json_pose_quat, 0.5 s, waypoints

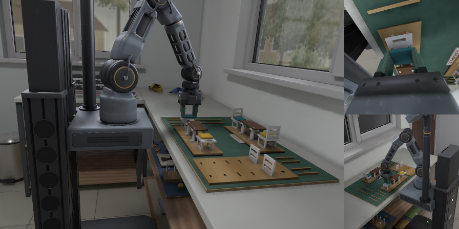R 372 110 93, 0 -3 -100, 100 0 0, 44. Base. Camera 49 -905 372, 23 94 -26, 97 -22 6
{"arm": {"position": [0.372, 0.110, 0.093], "rotation": [0.013, 0.707, 0.707, -0.010], "gripper": 0.044}, "base": [0.000, 0.000, 0.000]}

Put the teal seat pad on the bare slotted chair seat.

{"arm": {"position": [0.373, 0.111, 0.084], "rotation": [0.001, 0.707, 0.707, -0.004], "gripper": 0.036}}
